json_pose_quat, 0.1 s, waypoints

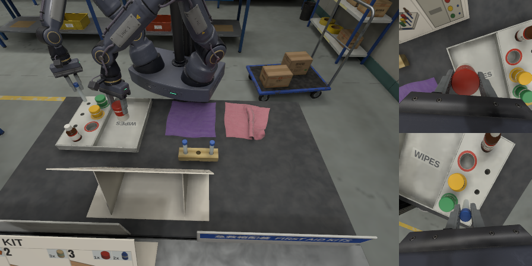R 365 -340 174, 11 14 -98, 77 -64 0, 20. L 423 -55 195, 17 0 -99, -5 -100 -1, 50. Base. Camera 834 463 747, -59 -23 -77, -38 93 1
{"right": {"position": [0.365, -0.340, 0.174], "rotation": [0.039, -0.901, -0.425, -0.078], "gripper": 0.020}, "left": {"position": [0.423, -0.055, 0.195], "rotation": [0.001, -0.996, 0.025, -0.086], "gripper": 0.050}, "base": [0.000, 0.000, 0.000]}

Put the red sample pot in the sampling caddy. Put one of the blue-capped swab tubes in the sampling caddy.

{"right": {"position": [0.362, -0.352, 0.160], "rotation": [0.036, -0.903, -0.421, -0.074], "gripper": 0.017}, "left": {"position": [0.448, -0.179, 0.180], "rotation": [0.000, -0.996, 0.028, -0.086], "gripper": 0.046}, "base": [0.000, 0.001, 0.000]}
